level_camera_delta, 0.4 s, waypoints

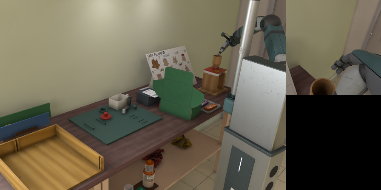R 580 505 1992, -43 84 32, 43 -12 89, 76, tips 15 1 124, 22 93 126, 4 92 125. Base. Camera 1613, 2 40 92, 100 -5 0

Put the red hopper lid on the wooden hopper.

R502483500499500500469t500516500i500484500m500485500 B500500500
